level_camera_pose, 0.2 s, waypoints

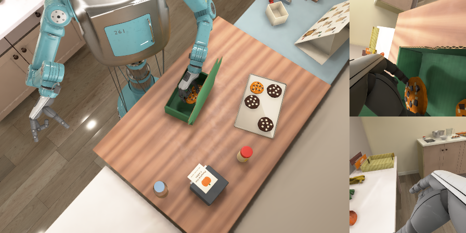R -474 995 329, 32 67 -67, -90 0 -44, 72, tips 15 -12 123, 15 105 124, 6 44 75. L 48 1272 601, 28 89 -37, 79 1 62, 44, tips 13 -6 124, 15 -84 126, 6 -45 63. Base. Camera 2250, -2 93 36, 100 2 0
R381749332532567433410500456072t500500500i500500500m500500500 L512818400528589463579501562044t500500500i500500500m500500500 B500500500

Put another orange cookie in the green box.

Rm500499499 L512833391531587461576502565029t501492500i501508499
